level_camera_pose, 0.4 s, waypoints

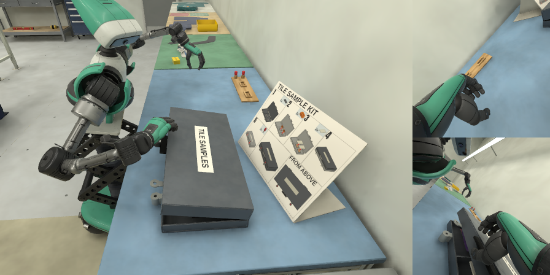R -148 490 699, 22 78 58, 27 -62 73, 44, tips 16 16 124, 21 75 126, 4 75 125, -12 76 122, -27 78 109. L -63 479 1366, 0 100 0, -98 0 18, 35, tips 15 -22 124, 21 -72 125, 4 -71 125, -12 -72 121, -28 -74 109. Base. Camera 627, 0 58 81, 100 0 0
R463623425522578558527438573044t500500500i500500500m500500500r500500500l500500500 L484620592500600500402500518035t500500500i500500500m500500500r500500500l500500500 B500500500

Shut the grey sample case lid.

R462631425523577560527436572048t496500500i500502500m500502500r500502500l500502500 L485620592500600500402500518035t500499500i500499500
